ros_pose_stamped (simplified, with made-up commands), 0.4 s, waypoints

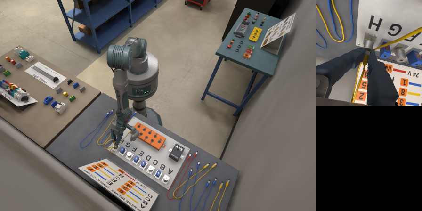R 520 -246 81, 35 -35 -87, 72 70 1, 12. Base. Camera 1019 -147 1254, -52 18 -84, 25 97 5
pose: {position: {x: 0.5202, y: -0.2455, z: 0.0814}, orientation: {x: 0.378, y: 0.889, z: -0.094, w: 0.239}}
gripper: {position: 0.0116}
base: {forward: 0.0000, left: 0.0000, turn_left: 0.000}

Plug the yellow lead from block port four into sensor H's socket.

pose: {position: {x: 0.5204, y: -0.2453, z: 0.0694}, orientation: {x: 0.378, y: 0.890, z: -0.091, w: 0.236}}
gripper: {position: 0.0001}
base: {forward: 0.0006, left: -0.0010, turn_left: 0.000}
